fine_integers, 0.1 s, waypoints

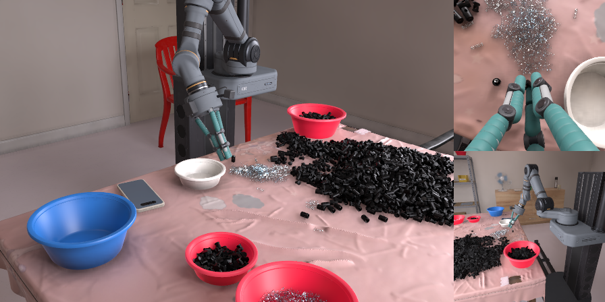R 417 -346 759, 51 9 -86, 82 -36 45, 11. Base. Camera 1308 -1152 1259, -69 62 -38, 67 74 2
41702,-34641,75945,23170,16194,7077,1108,0,0,0

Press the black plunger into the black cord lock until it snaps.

41336,-35337,75851,19225,16367,9426,765,0,-1,0
